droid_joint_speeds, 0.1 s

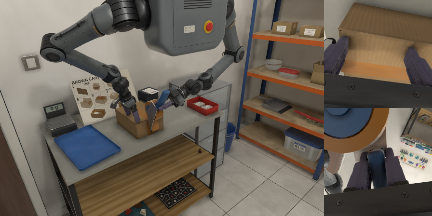R joints 16 44 -105 121 16 -5 -25, 97 75 229, 13 94 -31, -84 -6 -53, 26. L joints 65 46 -121 117 -36 -30 58, 264 151 120, 2 -24 -97, 100 6 0, 94. Torso joints 668. Base. Camera -770 594 714, 76 -47 -44, -54 -84 -3

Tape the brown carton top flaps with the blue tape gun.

[-0.07, -0.01, -0.03, -0.01, 0.08, 0.02, -0.12, 1.00, 0.00, 0.00, 0.00, 0.00, 0.00, 0.00, 0.00, 0.00, 0.000, 0.000, 0.000, 0.00]
